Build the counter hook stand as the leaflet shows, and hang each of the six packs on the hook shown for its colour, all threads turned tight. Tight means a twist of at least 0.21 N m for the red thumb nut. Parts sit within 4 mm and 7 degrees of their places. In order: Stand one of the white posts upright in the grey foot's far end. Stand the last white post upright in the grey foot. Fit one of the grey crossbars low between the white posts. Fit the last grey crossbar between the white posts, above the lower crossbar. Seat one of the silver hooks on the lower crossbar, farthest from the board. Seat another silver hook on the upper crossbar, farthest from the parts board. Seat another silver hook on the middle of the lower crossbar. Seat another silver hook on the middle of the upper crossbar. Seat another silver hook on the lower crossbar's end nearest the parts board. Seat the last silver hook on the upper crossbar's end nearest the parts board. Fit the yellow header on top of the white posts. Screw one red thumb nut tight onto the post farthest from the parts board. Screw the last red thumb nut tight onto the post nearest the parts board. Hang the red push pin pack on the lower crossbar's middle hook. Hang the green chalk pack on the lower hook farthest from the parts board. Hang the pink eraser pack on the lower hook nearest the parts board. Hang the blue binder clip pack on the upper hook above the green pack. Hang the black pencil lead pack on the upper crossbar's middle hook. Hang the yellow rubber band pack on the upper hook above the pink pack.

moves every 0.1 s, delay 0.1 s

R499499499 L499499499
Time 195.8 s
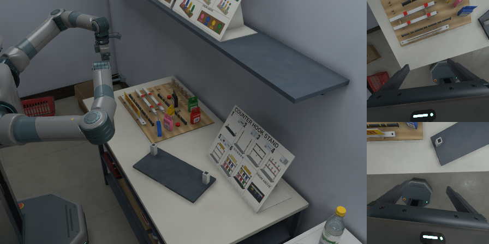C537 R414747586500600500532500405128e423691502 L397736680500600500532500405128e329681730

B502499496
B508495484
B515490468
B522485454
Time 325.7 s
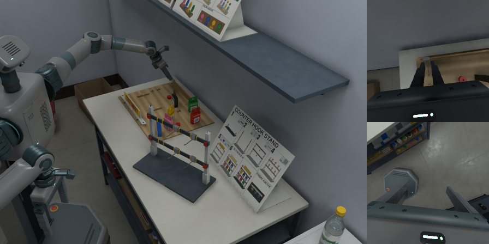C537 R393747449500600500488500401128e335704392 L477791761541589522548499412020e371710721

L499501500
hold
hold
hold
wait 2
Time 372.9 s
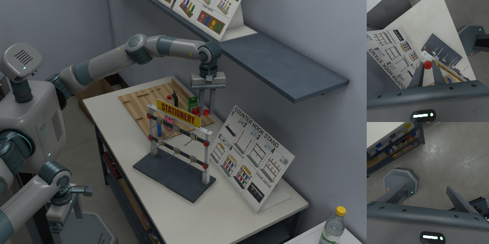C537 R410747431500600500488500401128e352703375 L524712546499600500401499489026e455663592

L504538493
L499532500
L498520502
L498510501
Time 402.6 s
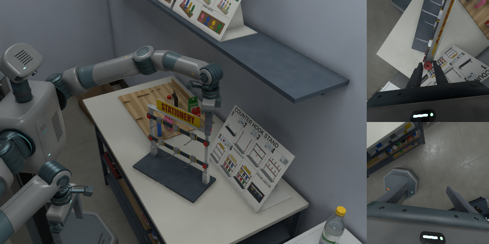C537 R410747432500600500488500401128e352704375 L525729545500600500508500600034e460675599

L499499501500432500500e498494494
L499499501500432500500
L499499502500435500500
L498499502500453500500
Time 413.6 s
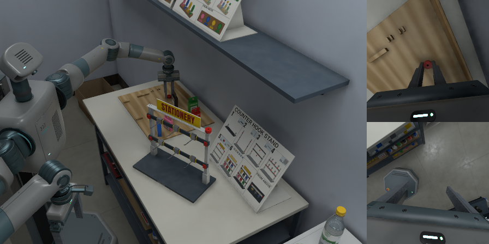C537 R410747432500600500488500401128e352704375 L477802723500600500599500511027e397711701

L483447475500488500500
L478447466500483501500
L475449459500481501500
L474451455500479501500
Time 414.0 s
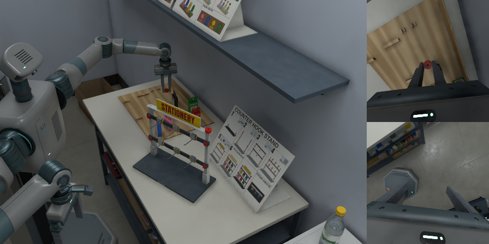C537 R410747432500600500488500401128e352704375 L471784715501600500597499525027e385709705

L474454451499479501500
L475456448499479501500
L477458446499479501500
L479459444499479501500
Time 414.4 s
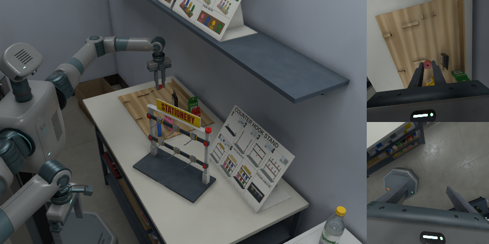C537 R410747432500600500488500401128e352704375 L463769699501600500588499547027e378709707

L481461443499479501500
L483462441499479501500
L485463440499479501500
L487463439499479501500
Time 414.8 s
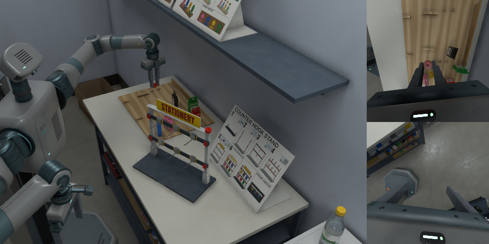C537 R410747432500600500488500401128e352704375 L458756680501600501574499567027e379707706

L489464438499479501500
L490465437499479501500e529481491
L493466436499479501500e534476489
L495466436499478500500
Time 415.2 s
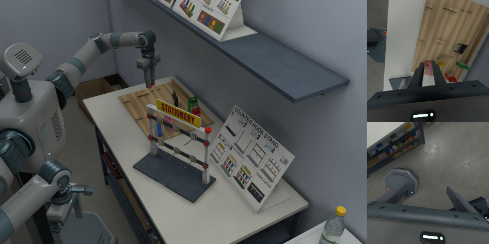C537 R410747432500600500488500401128e352703375 L455745660501600501556499583027e388702704

L498467435499478500500
L499469435499479501500
L502470434499479501500e546467475
L504471434499479501500e547464470
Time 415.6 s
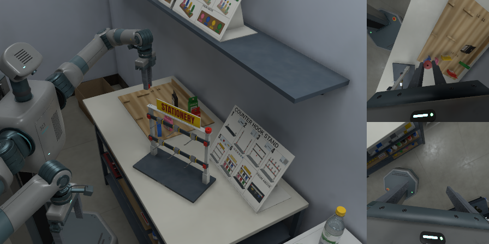C537 R410747432500600500488500401128e352703375 L454735642501600501537499593027e398695700

L506472434499479500500e546462466
L507474434499479500500e545463463
L508477434499479500500e544464459
L510480435499480500500e543466455
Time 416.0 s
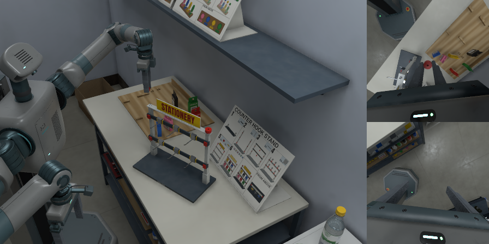C537 R410747432500600500488500401128e352703375 L456726620500600500513500599027e414683689

L511486439500483500500e539470456
L510494445500486500500
L507503460
L504509475
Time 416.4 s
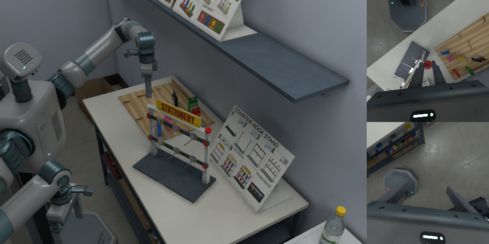C537 R410747432500600500488500401128e352703375 L460721600500600501493499600027e427672675

L502508489
hold
hold
hold
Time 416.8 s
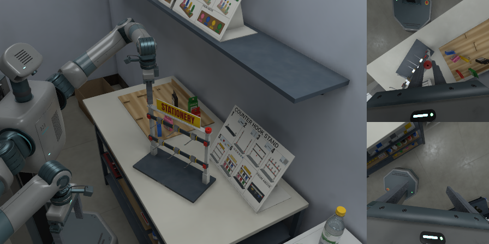C537 R410747432500600500488500401128e351703375 L462724593500600500489500599027e431672671

hold
hold
hold
L499500502
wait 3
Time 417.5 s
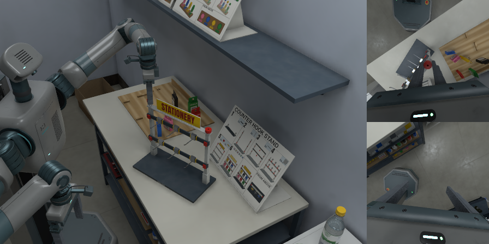C537 R410747432500600500488500401128e351703375 L462724593500600500489500599027e431672671

L499501502
L500502502
L500503503
L500504503
L500505502
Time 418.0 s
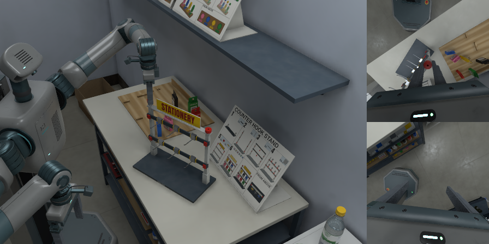C537 R410747432500600500488500401128e351703375 L462725594500600500489500599027e431673671

L500507501
L499507501
L499506501
L499505501
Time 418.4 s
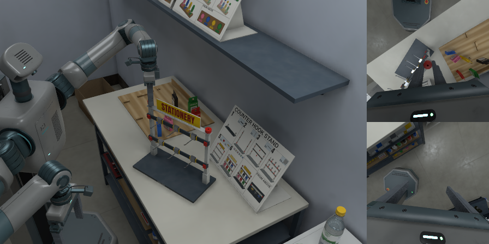C537 R410747432500600500488500401128e351703375 L462727594500600500489500599027e431674672

L499504501
L499503501
L499503501500500500500
hold
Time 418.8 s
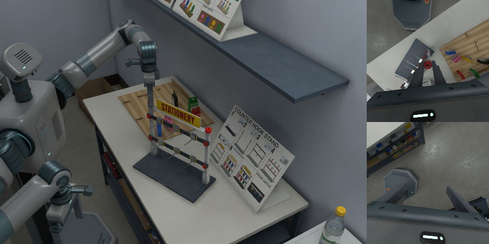C537 R410747432500600500488500401128e351703375 L462728594500600500489500599027e431674672

hold
L499503501500521500500
L499503501500543500500e504508500
L499503501500560500500
L499503502500566500500
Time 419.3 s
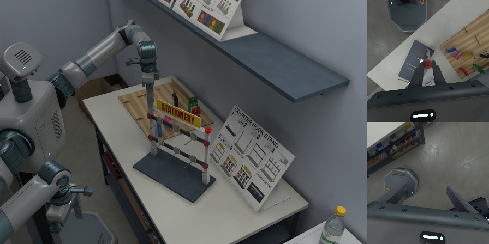C537 R410747432500600500488500401128e352703375 L462728594500600500517500599027e432676672

L499503502500567500500e506514500
L499503502500568500500
L499502501500568499500
L499502501500569499500e505511499
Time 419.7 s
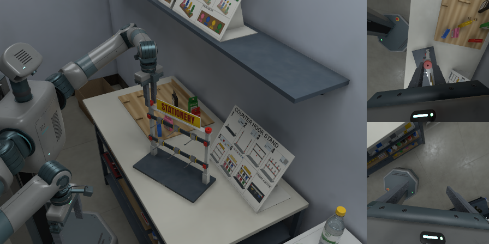C537 R410747432500600500488500401128e351703375 L462728594500600500574500567027e433679672

L499502502500568499500
L500502502500568499500
L500502502500568499500
L500502501500569499500e506513498
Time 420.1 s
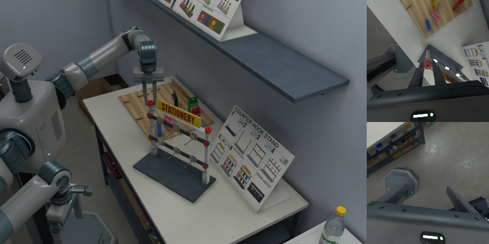C537 R410747432500600500488500401128e351703375 L462728594500600500599500487027e435684671

L500502501500569499500
L500502501500569499500
L500502501500568499500e501503500
L500502501500568499500e499499501
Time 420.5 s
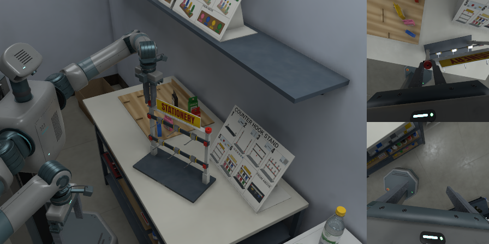C537 R410747432500600500488500401128e352703375 L462728594500600500568500427027e437687671

L500502501500568499500
L500502501499569499500e500502500
L500502501500569500500e499500502
L500502500500569500500
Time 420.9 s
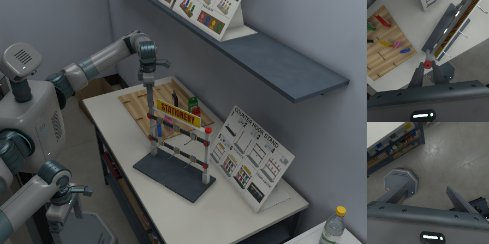C537 R410747432500600500488500401128e352703375 L462728594500600500498500400027e437687671

L500502500500568499500
L500501500500565499500e505510497
L500501500499547500500
hold
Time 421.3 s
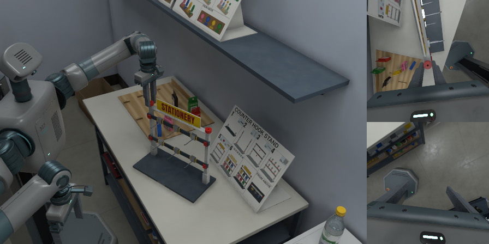C537 R410747432500600500488500401128e352703375 L462728594500600500429500430027e438688670

hold
hold
hold
L500501500500501500500
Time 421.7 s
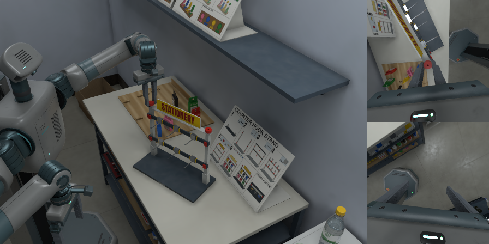C537 R410747432500600500488500401128e352703375 L462728594500600500415500447027e438689670

hold
hold
L500501500500500500510
L500501500500500500507
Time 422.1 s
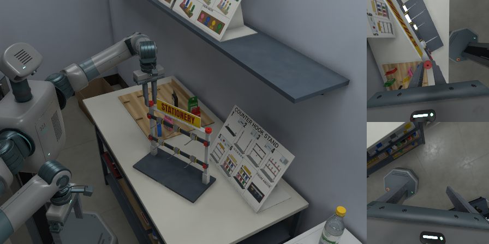C537 R410747432500600500488500401128e352703375 L462728594500600500415500448037e438689670

hold
hold
L498499501499488499500
L498499501500467499500e495490503
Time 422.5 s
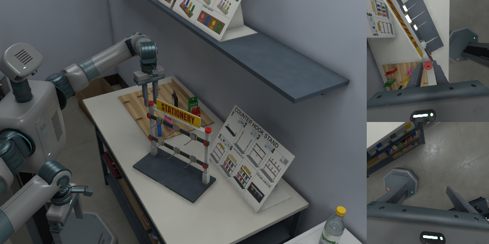C537 R410747432500600500488500401128e351703375 L462729594500600500415500447034e438689670

L499500501500447500500e490478504
L499500500500436500500
L499499501499431500500
L499499501499430500500e494487501
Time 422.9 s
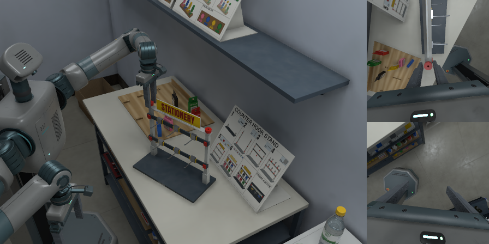C537 R410747432500600500488500401128e351703375 L462729594500600500458500409034e436684671

L499499501499430500500
L499499501500430500500e494486501
L499499500500430500500
L499499500500430500500
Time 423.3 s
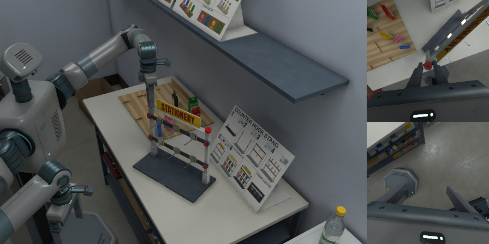C537 R410747432500600500488500401128e351703375 L462729594500600500536500407034e433680672

L499499500500429500500e495488500
L499500501499429500500
L499499501500430500500
L499499501500430500500e494487500
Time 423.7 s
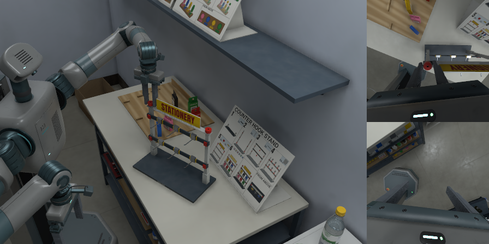C537 R410747432500600500488500401128e352704375 L462729594500600500592500462034e432676672

L499499501500430500500
L499499501500430499500
L499499501500430499500e494486499
L499499501500430500500
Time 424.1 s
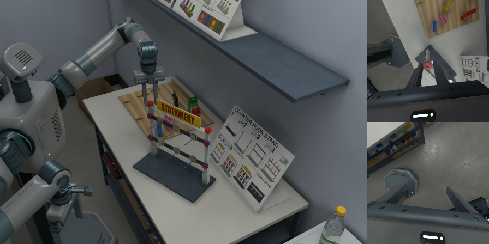C537 R410747432500600500488500401128e352704375 L462729594500600500592500540034e430672672

L499499500499430500500
L499500501499431500500
L499500501500432500500
L499499501500431500500
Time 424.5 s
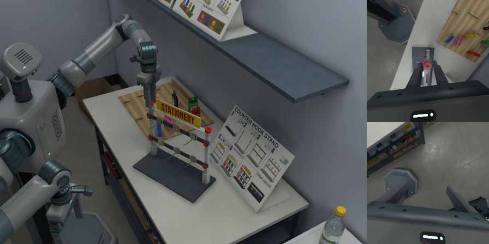C537 R410747432500600500488500401128e351703375 L462729594500600500527500596034e427667672

L499499500500431500500
L499499500500430500500e494485496
L499499500500430500500
L499499501500430500500
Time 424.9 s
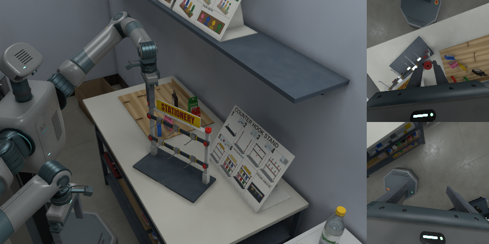C537 R410747432500600500488500401128e351703375 L462729594500600500450500586034e425663671

L499499501500440500500e494485495
L499500501500461500500
L499499501
hold
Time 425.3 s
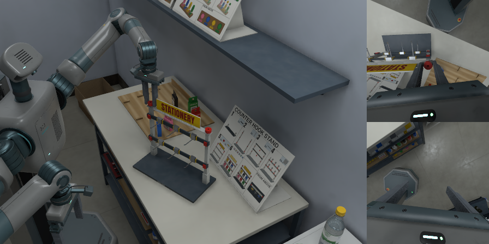C537 R410747432500600500488500401128e351703375 L462729594500600500414500550034e424659670

L499499501500498500480
hold
hold
hold
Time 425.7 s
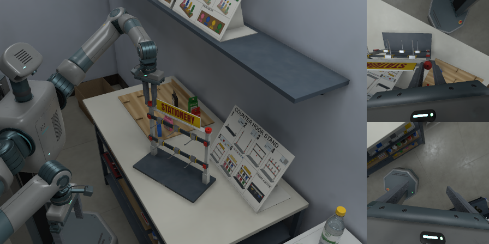C537 R410747432500600500488500401128e351703375 L462729594500600500412500547026e423659670

L499499501500511500500
L499499501500532500500
L499499501500552500500
L499499501500565500500e508515502
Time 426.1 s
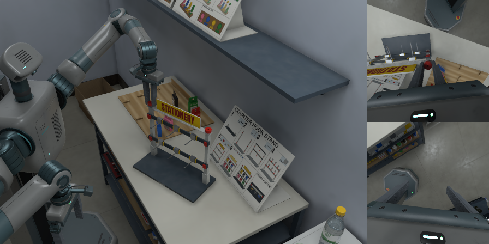C537 R410747432500600500488500401128e351703375 L462729594500600500429500570026e425661670

L499499501500569499500
L499499501500571499500
L499499500500571499500e508514501
L499499501500572500500
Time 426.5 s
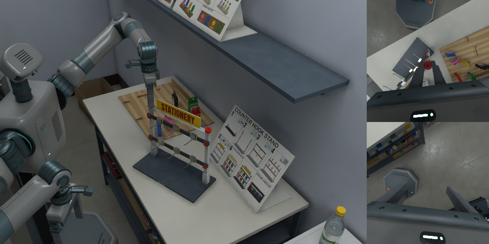C537 R410747432500600500488500401128e351704375 L462729594500600500491500600026e426665671

L499499501500572500500
L499499501500572500500e507514501
L499499501500571500500
L499499501500571499500
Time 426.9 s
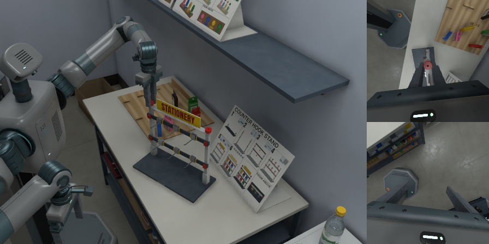C537 R410747432500600500488500401128e351704375 L462729594500600500567500575026e429670672

L499499501500571499500e507512499
L499499501500572499500
L499499501500572499500
L499499501500572499500e507512498
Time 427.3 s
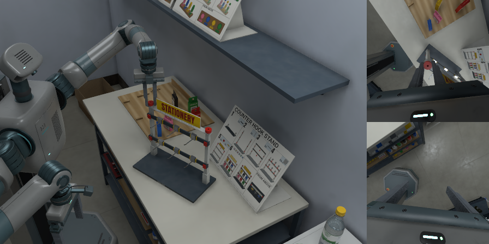C537 R410747432500600500488500401128e351704375 L462729594500600499600500502026e431674672

L499499501501571499500
L500499501500571499500
L500499501500571499500e506511498
L500500500500572499500
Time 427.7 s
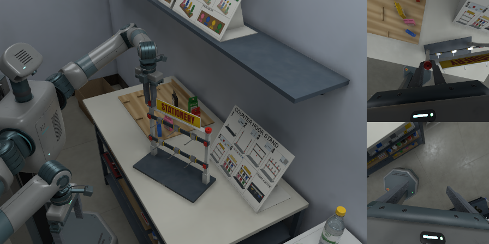C537 R410747432500600500488500401128e351703375 L462729594500600500570500429026e433679672

L499500500500572499500
L499499500500572499500e506511498
L499499500500571500500
L500500501500571500500
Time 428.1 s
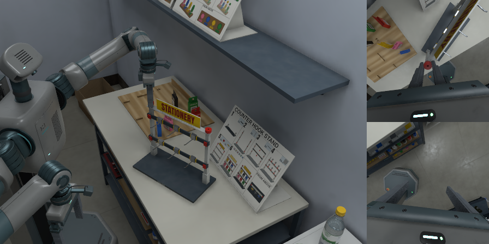C537 R410747432500600500488500401128e351704375 L462729594500600500496500400026e435683672

L500500500500571500500e506512498
L499499500500572499500
L499499500500561499500
L499499500500540499500
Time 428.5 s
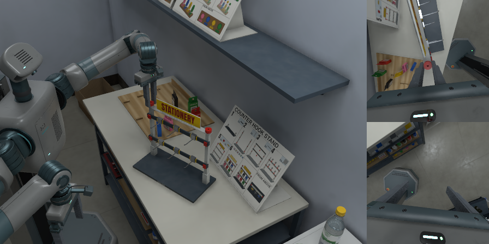C537 R410747432500600500488500401128e351703375 L462729594500600500424500434026e436686671

hold
hold
L500499500500502500500
hold
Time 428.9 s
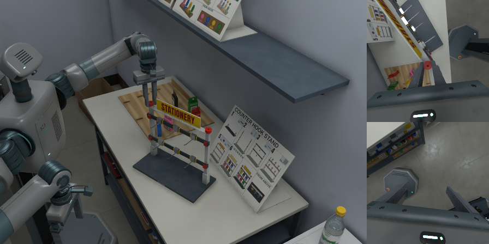C537 R410747432500600500488500401128e351703375 L462729594500600500411500455026e437688671

hold
L499499501500500500510
L499499501500500500508
hold
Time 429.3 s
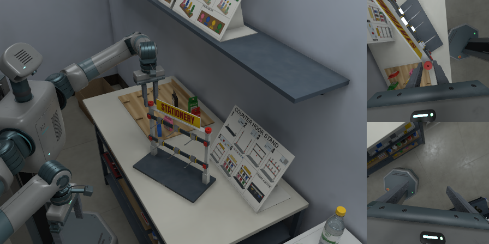C537 R410747432500600500488500401128e351703375 L462729594500600500410500456036e438689670

hold
L499500501500497499500
L499500500500479499500e498495501
L499500500500457500500
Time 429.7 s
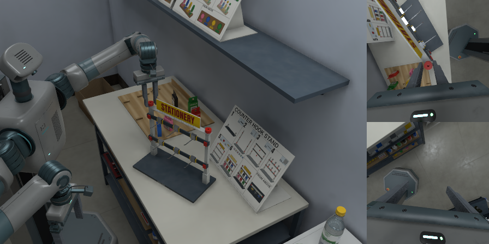C537 R410747432500600500488500401128e351703375 L462729594500600500411500454034e437688671

L499499501500440500500e495488502
L499499501500432500500
L499499501500429500500
L499499501499428500500e494488502
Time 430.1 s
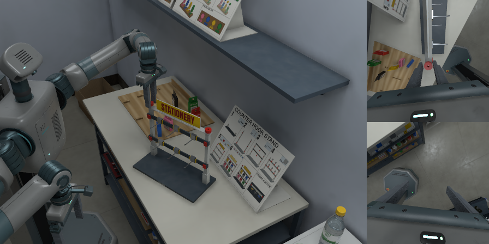C537 R410747432500600500488500401128e351703375 L462729594500600500458500409034e436685671

L499499501499428500500
L499499501499428500500
L499499501500428500500e495487500
L499499500500428500500
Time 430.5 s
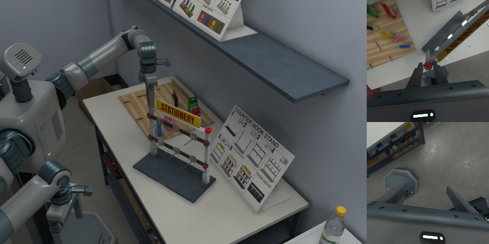C537 R410747432500600500488500401128e351703375 L462729594500600500548500412034e434681672

L499499500500429500500
L499499500500429500500e494487501
L499499501499429500500
L499499501500428500500
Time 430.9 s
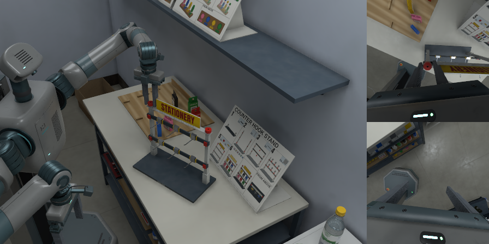C537 R410747432500600500488500401128e351703375 L462729594500600500594500465034e432677672

L498499501500428500500e494487500
L499499501500428500500
L499500501500428499500
L499500501500428499500e494486499
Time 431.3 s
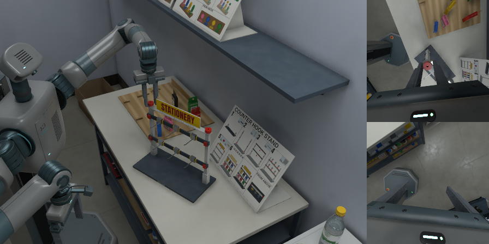C537 R410747432500600500488500401128e351703375 L462729594500600500589500545034e430673672

L499499501500428500500
L499499500499428500500
L499499500500429500500e493485498
L499499500500429500500
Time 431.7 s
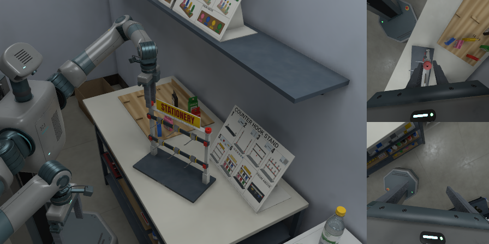C537 R410747432500600500488500401128e351703375 L462729594500600500528500596034e428669672

L499499501500428500500
L499499501500428500500e493484497
L499499501500428500500
L499499501500428500500
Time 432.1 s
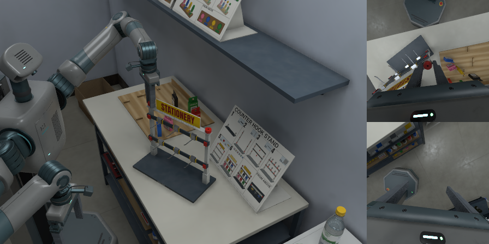C537 R410747432500600500488500401128e351704375 L462729594500600500448500586034e426664671

L499499501500428500500e492482494
L499499501500431500500
L499499501500449500500
L499499501500471500500
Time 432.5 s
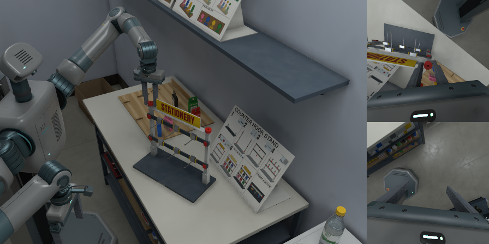C537 R410747432500600500488500401128e351703375 L462729594500600500403500522034e423658670

hold
L499500501500497500480
hold
hold
